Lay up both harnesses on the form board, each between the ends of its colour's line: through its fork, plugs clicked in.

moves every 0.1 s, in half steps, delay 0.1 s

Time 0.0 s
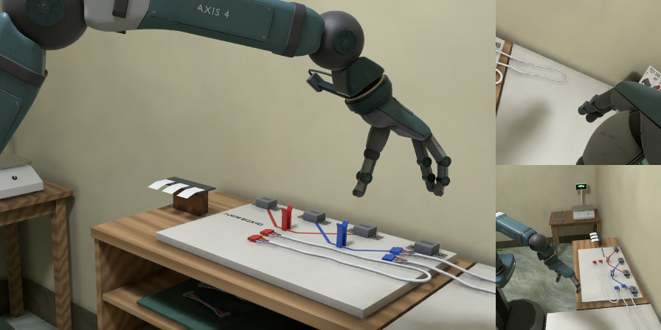C514 R557561470500600499597500525096t515488623i521606624m504606625e444500439

hold
Rm500498500
Ri498500500m500481499
Ri496500500m500456485
Ri495500500m501445462
Rm502459456
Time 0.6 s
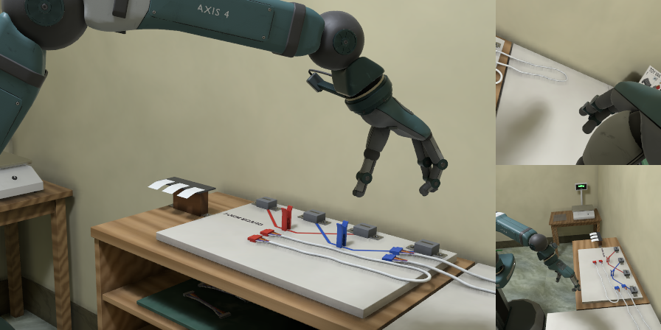C514 R557561470500600499597500525091t515488623i519605624m504583622e444500439

Ri498500500m502483469
hold
Rm500499494
Rt500501500i499499500m500500496
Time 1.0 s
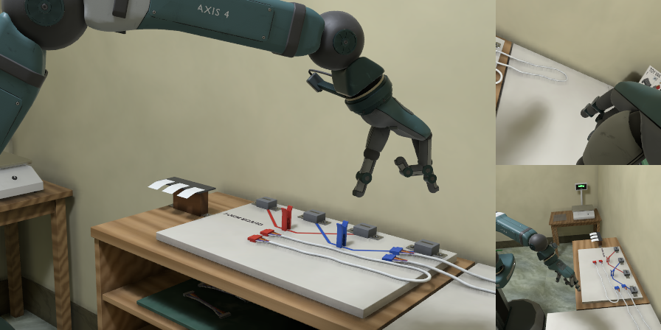C514 R557561470500600499597500525072t515488623i516605624m506544578e444500439

R487502476501504498500t500511501i500489501m500500497
R470506439503510495500t500515501
R458508413502516492500t500514498i500486495
R457508406502516492500t500511492i500487488
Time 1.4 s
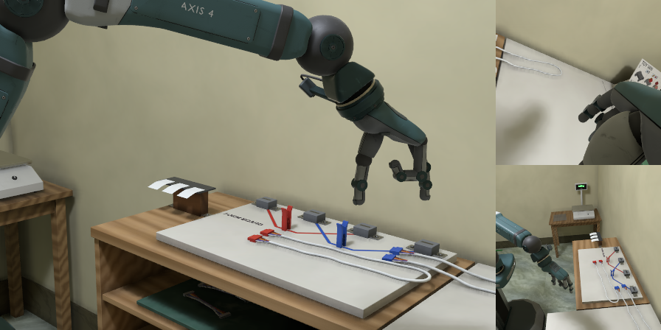C514 R554561464502600500598498521057t515497624i515596625m506544575e439498437

R457510406502518492500t500512484i500486483
R456510403502518492500t501510485i501489488
R456510403499518493500t500508490i500496494
R456510403499520493500i500497499
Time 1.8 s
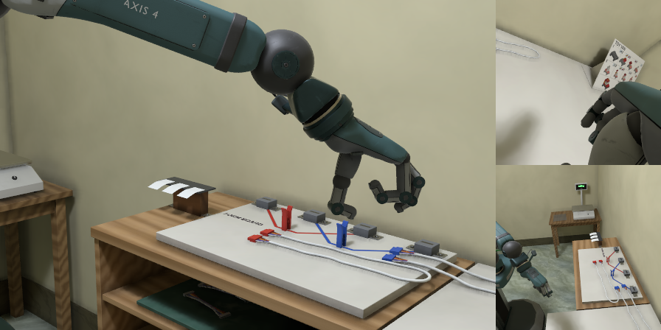C514 R543564442510600501599490506030t516515609i516576608m506544575e426493432

R456510403499520493500t500504499i500498500
R456510403499522493500t500504499i501494498m500500498
R469508427500516496500t500502500i500499500m500500499
R484504464
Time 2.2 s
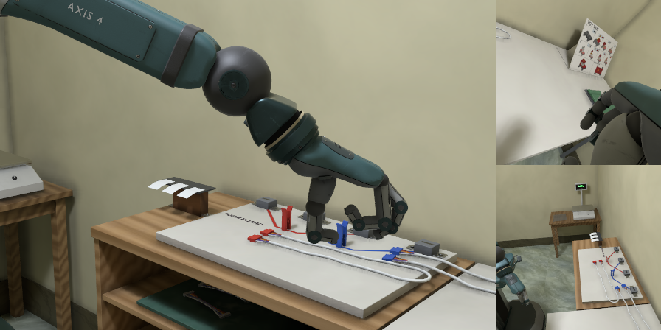C514 R534566423515599499598485491023t516520606i517572607m506544574e414491429

Rm500500501
hold
R502498496500500500500
R501500498
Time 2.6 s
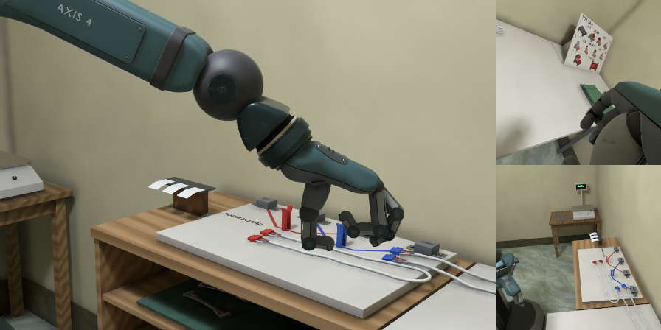C514 R533566421515599499598485490024t516520607i516574608m506544574e413491429

hold
B500500505
B501500513
B503500523
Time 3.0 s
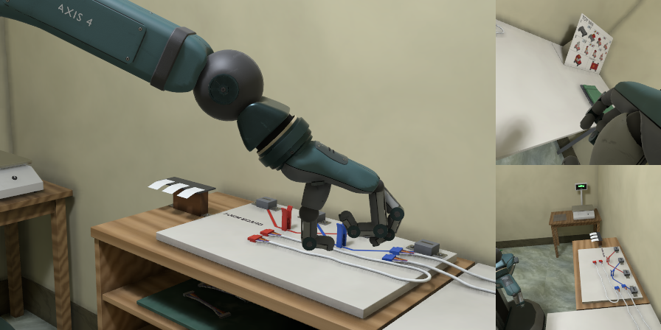C514 R533566421515599499598485490024t516520607i516574608m506544574e413491429

B504500531
R501500503 B504500539
B504500547
B505500554
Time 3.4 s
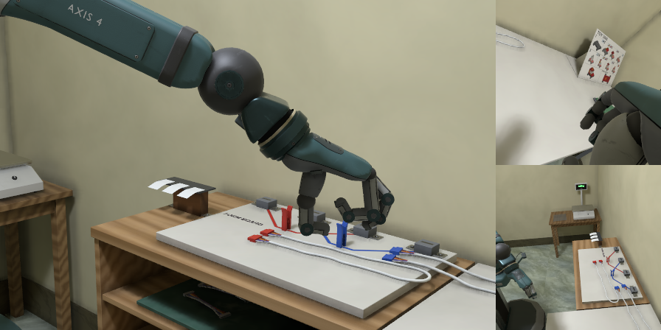C514 R533566437515599500599485500024t516520607i516574608m506544574e413491432

B506500560
R499500502 B507500566
B508500572
B508501576
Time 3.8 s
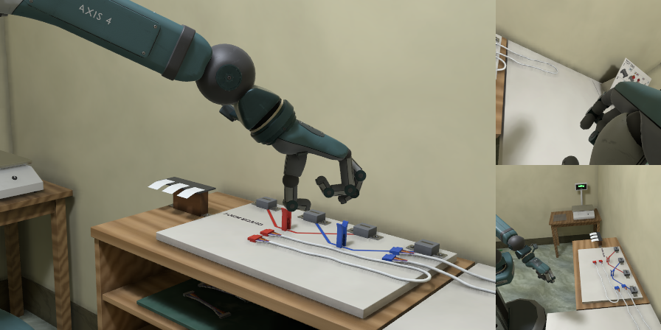C514 R529566464515599503597485519024t516520607i516574608m506544574e411491437

B508501579
B508501581
B508501582
B508501583
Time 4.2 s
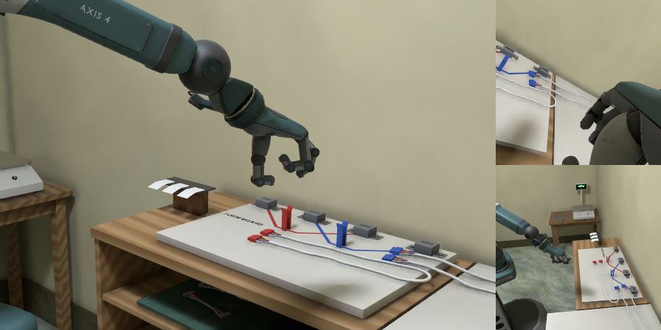C514 R516566497514599507590485541024t516520607i516574608m506544574e409491443

B509501583
B509501581
B508501579
B507501576
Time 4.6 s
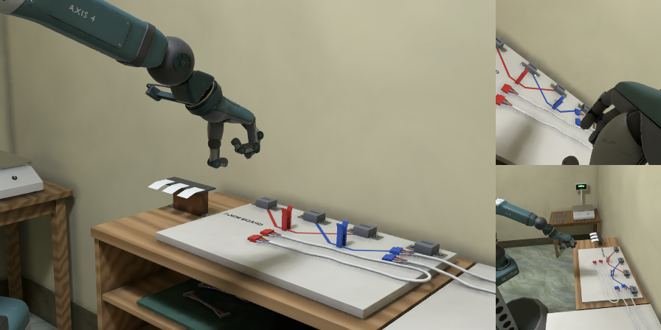C514 R498566524512599509579485560024t516520607i516574608m506544574e405491448

B507501571
B507501566
B506501560
B505501553
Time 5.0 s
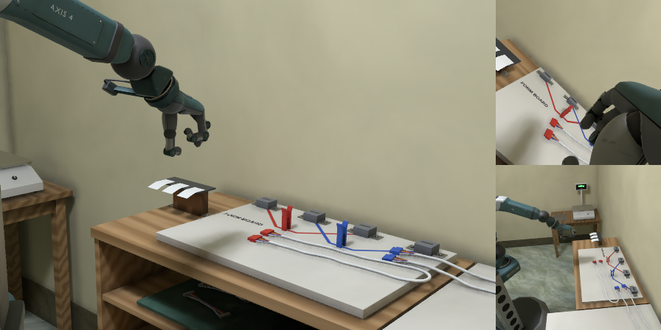C514 R472566548510599512562485577024t516520607i516574608m506544574e400491452

B505500547
B504500540
R500500500 B503500532
B502500523
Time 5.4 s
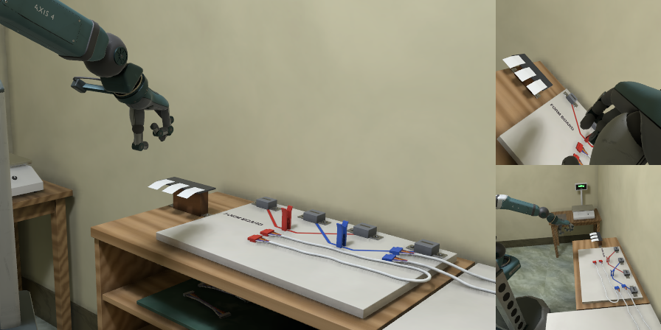C514 R455566559508599513551485584024t516520607i516574608m506544574e396491454

B501500514
R502500501 B501500506
B505500501
B513500499
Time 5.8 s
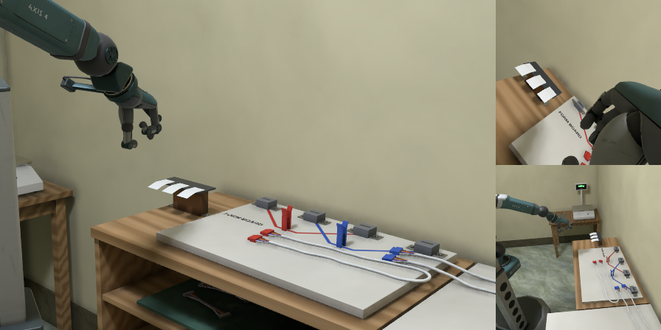C514 R451566561507599514548485586024t516520607i516574608m506544574e395491454

B524500498
B534500496
B542500495
B549500495
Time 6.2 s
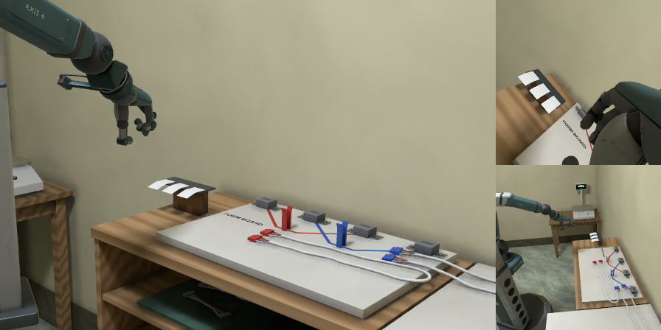C514 R447566569507599514549484586024t516520607i516574608m506544574e391491463

B556500495
B561500494
B565500494
B568499494
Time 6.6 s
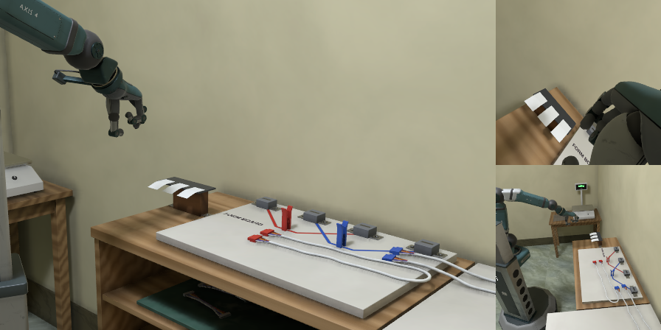C514 R437566593508599513550485585024t516520607i516574608m506544574e381491484

B569499494
B569500496
B568500497
B565500495
